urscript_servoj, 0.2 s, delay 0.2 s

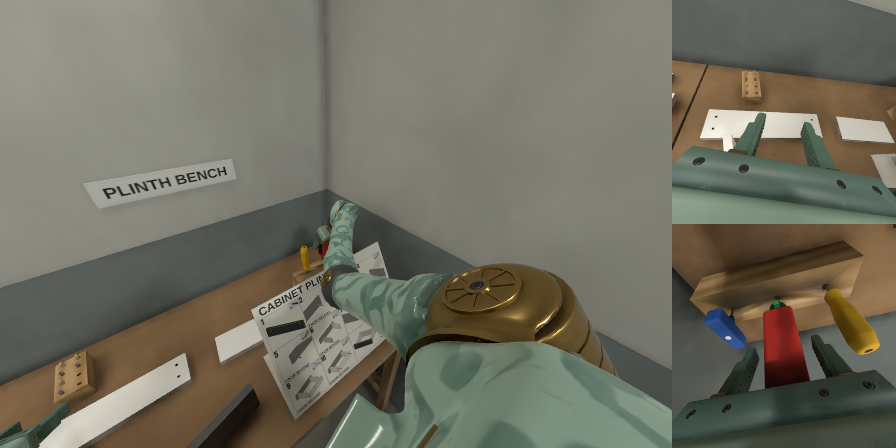R joints 52 14 60 59 142 88 108, 546 -606 177, 52 -12 -84, 24 97 1, 74. L joints 63 42 -86 101 30 -45 -107, 572 118 218, 74 -38 -56, -45 -90 2, 50. Torso joints 461. Base. Head -53 32. Camera 85 -72 700, 51 -68 -53, -80 -60 0
servoj([0.9106, 0.2490, 1.0453, 1.0287, 2.4746, 1.5400, 1.8833]) # right
rq_move(84) # right
servoj([1.1076, 0.7293, -1.4976, 1.7574, 0.5297, -0.7778, -1.8648]) # left
rq_move(140) # left
set_torso([0.461])
set_base([0.000, 0.000, 0.0000])
set_head([-0.9230, 0.5572])

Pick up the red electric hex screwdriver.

servoj([0.9201, 0.2602, 1.0702, 0.9495, 2.4934, 1.4507, 1.9111]) # right
set_base([0.000, 0.000, -0.0001])
set_head([-0.9209, 0.5580])
